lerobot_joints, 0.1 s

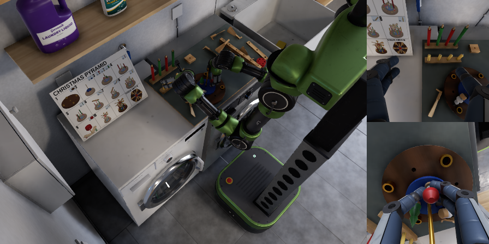R joints -36 10 98 -29 -82 -126, 504 28 921, -1 7 -100, -94 34 4, 5, tips 0 -10 145, 12 12 146, -12 12 146. L joints 18 3 124 53 -99 71, 566 250 1082, 70 -5 -71, -10 -99 -3, 105, tips 0 62 146, 12 -60 147, -12 -60 147. Torso joints 699. Base. Camera -115 857 2198, 36 -36 -86, -69 -72 1
{"right_j1.pos": -35.5, "right_j2.pos": 10.0, "right_j3.pos": 98.0, "right_j4.pos": -28.7, "right_j5.pos": -82.4, "right_j6.pos": -126.1, "right_grip.pos": 4, "right_thumb_x.pos": 0.0, "right_thumb_y.pos": -10.3, "right_thumb_z.pos": 145.4, "right_index_x.pos": 11.5, "right_index_y.pos": 11.7, "right_index_z.pos": 146.0, "right_middle_x.pos": -11.5, "right_middle_y.pos": 11.5, "right_middle_z.pos": 145.8, "left_j1.pos": 18.3, "left_j2.pos": 2.7, "left_j3.pos": 124.2, "left_j4.pos": 53.3, "left_j5.pos": -98.5, "left_j6.pos": 71.1, "left_grip.pos": 83, "left_thumb_x.pos": 0.0, "left_thumb_y.pos": 61.7, "left_thumb_z.pos": 145.8, "left_index_x.pos": 11.5, "left_index_y.pos": -60.4, "left_index_z.pos": 146.9, "left_middle_x.pos": -11.5, "left_middle_y.pos": -60.4, "left_middle_z.pos": 146.9, "t1.pos": 698.8, "forward.pos": 0.0, "left.pos": 0.0, "turn_left.pos": 0.0}

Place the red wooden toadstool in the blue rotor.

{"right_j1.pos": -35.5, "right_j2.pos": 10.1, "right_j3.pos": 98.0, "right_j4.pos": -28.7, "right_j5.pos": -82.5, "right_j6.pos": -126.2, "right_grip.pos": 15, "right_thumb_x.pos": 0.0, "right_thumb_y.pos": -21.3, "right_thumb_z.pos": 144.4, "right_index_x.pos": 11.5, "right_index_y.pos": 21.7, "right_index_z.pos": 146.0, "right_middle_x.pos": -11.5, "right_middle_y.pos": 21.5, "right_middle_z.pos": 145.8, "left_j1.pos": 17.9, "left_j2.pos": -3.4, "left_j3.pos": 122.9, "left_j4.pos": 56.6, "left_j5.pos": -105.9, "left_j6.pos": 56.1, "left_grip.pos": 68, "left_thumb_x.pos": 0.0, "left_thumb_y.pos": 50.7, "left_thumb_z.pos": 145.8, "left_index_x.pos": 11.5, "left_index_y.pos": -49.4, "left_index_z.pos": 146.9, "left_middle_x.pos": -11.5, "left_middle_y.pos": -49.4, "left_middle_z.pos": 146.9, "t1.pos": 698.8, "forward.pos": -0.2, "left.pos": 0.2, "turn_left.pos": 0.0}
